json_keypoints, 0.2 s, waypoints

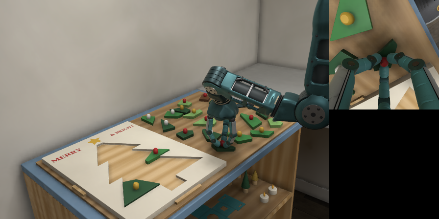R 356 43 38, 0 0 -100, -44 90 0, 13, tips 0 -14 154, 13 7 154, -13 8 154. Base. Camera -279 785 566, 72 -58 -39, -64 -76 -6
{"arm": {"points": [355.7, 42.6, 157.7, 362.9, 28.0, 37.7, 348.6, 57.5, 37.7], "thumb": [0.0, -14.4, 153.5], "index": [12.7, 7.3, 153.7], "middle": [-13.0, 7.5, 153.7]}, "base": [0.0, 0.0, 0.000]}

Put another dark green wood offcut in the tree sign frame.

{"arm": {"points": [355.9, 42.7, 156.8, 360.2, 33.8, 36.8, 351.5, 51.8, 36.8], "thumb": [0.0, -6.0, 147.9], "index": [0.7, 0.9, 145.6], "middle": [-1.0, 1.0, 145.6]}}
